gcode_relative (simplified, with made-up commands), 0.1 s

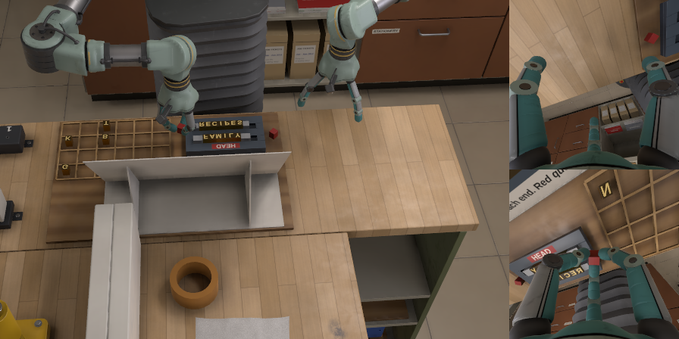R 418 -118 929, 0 0 -100, -88 -47 0, 16, tips 0 -16 147, 14 8 147, -14 8 147. L 443 261 990, 0 0 -100, 0 -100 0, 142, tips 0 82 147, 71 -41 147, -71 -41 147. Base. Camera 1572 -190 2214, -60 14 -78, 19 98 2

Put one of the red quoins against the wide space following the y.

T1 G91 G1 X3.4 Y23.5 Z0.1 A0.0 B0.0 C-8.4 S1.5
T2 G91 G1 X-0.3 Y0.2 Z0.1
